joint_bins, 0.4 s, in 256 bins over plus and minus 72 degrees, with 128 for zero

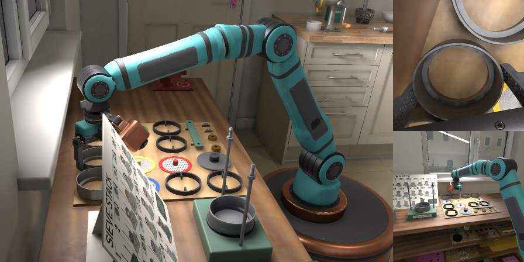R joints -4 29 75 0 75 -112, 933 61 38, 0 -1 -100, -90 -44 0, 110. Camera 1098 1099 647, -37 -82 -44, -93 37 7

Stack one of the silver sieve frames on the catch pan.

128 128 128 129 128 128 225
